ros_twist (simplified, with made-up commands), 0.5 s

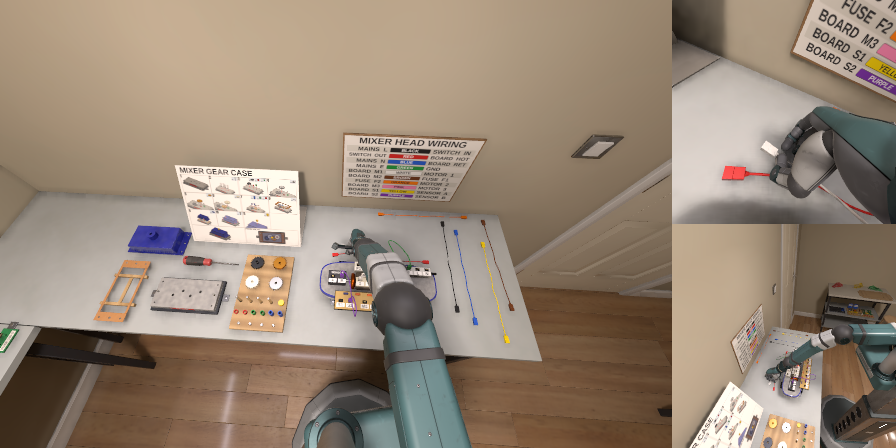R 65 704 -3, -29 5 -96, 43 90 -9, 1, tips 18 35 106, 18 59 108, 6 44 74. Base. Head 82 58. Camera -50 241 931, 7 52 -85, 99 -14 0

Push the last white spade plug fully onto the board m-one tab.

twist: {linear: {x: 0.000, y: 0.000, z: 0.000}, angular: {x: 0.00, y: 0.00, z: 0.00}}
gripper: {position: 0.000}
thumb: {thumb_x: 0.000, thumb_y: 0.002, thumb_z: 0.002}
index: {index_x: 0.003, index_y: -0.010, index_z: 0.000}
middle: {middle_x: 0.000, middle_y: 0.000, middle_z: 0.000}
cmd_vel: {linear: {x: 0.000, y: 0.000}, angular: {z: 0.000}}
head: {pan: 0.00, tilt: 0.00}
